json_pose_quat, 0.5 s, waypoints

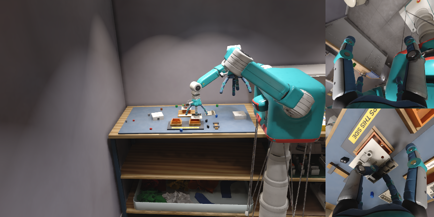R 476 -431 91, 0 0 -100, 1 -100 0, 19, tips 0 -13 122, 76 0 122, 0 19 123, -75 0 122. L 272 60 426, 1 50 -87, -1 -87 -50, 126, tips 0 73 123, 73 0 123, 0 -73 123, -73 0 123. Base. Camera 476 1368 864, 13 -92 -37, -99 -11 -7
{"right": {"position": [0.476, -0.431, 0.091], "rotation": [0.000, 1.000, 0.004, -0.002], "gripper": 0.019, "thumb": [0.000, -0.013, 0.122], "index": [0.076, 0.000, 0.122], "middle": [0.000, 0.019, 0.123], "ring": [-0.075, 0.000, 0.122]}, "left": {"position": [0.272, 0.060, 0.426], "rotation": [0.257, -0.967, 0.005, -0.003], "gripper": 0.126, "thumb": [0.000, 0.073, 0.123], "index": [0.073, 0.000, 0.123], "middle": [0.000, -0.073, 0.123], "ring": [-0.073, 0.000, 0.123]}, "base": [0.000, 0.000, 0.000]}

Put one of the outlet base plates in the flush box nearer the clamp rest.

{"right": {"position": [0.490, -0.414, 0.087], "rotation": [0.001, 1.000, -0.001, -0.007], "gripper": 0.004, "thumb": [0.000, -0.003, 0.116], "index": [0.075, 0.000, 0.122], "middle": [0.000, 0.004, 0.115]}}
